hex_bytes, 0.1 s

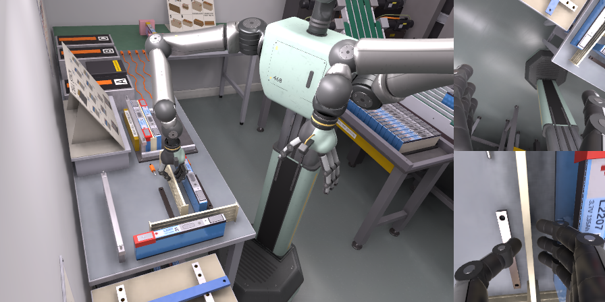R -98 952 1008, 4 100 2, 92 -4 38, 18, tips 0 -19 145, 23 17 147, 0 17 147, -23 17 147. L 280 573 677, 0 100 0, -75 0 66, 126, tips 0 76 145, 23 -74 147, 0 -74 147, -23 -74 147. Base. Camera 1039, 8 62 78, 99 -12 0

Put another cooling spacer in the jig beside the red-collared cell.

800800800800800800EF88008138008007ED8008007E68008007E6800800800800800800800000800800800800800800800800800800800800800800800
